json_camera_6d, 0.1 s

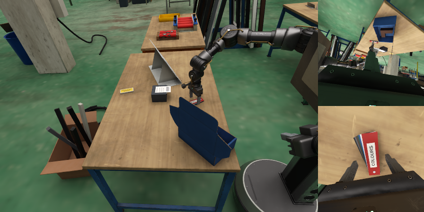R 255 -47 1281, 8 76 65, -42 -56 71, 80. L 403 97 567, -4 1 100, -97 23 -4, 0. Base. Camera 1633, -9 -75 -65
{"right": {"position": [0.255, -0.047, 1.281], "rotation": [-0.904, 0.329, -0.272, -0.419, -0.565, 0.711], "gripper": 0.080}, "left": {"position": [0.403, 0.097, 0.567], "rotation": [0.234, 0.972, 0.005, -0.971, 0.234, -0.042], "gripper": 0.000}, "base": [0.000, 0.000, 0.000]}

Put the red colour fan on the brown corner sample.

{"right": {"position": [0.255, -0.046, 1.282], "rotation": [-0.905, 0.329, -0.272, -0.419, -0.565, 0.711], "gripper": 0.080}, "left": {"position": [0.403, 0.097, 0.567], "rotation": [0.234, 0.972, 0.005, -0.971, 0.234, -0.042], "gripper": 0.000}, "base": [0.000, 0.000, 0.001]}
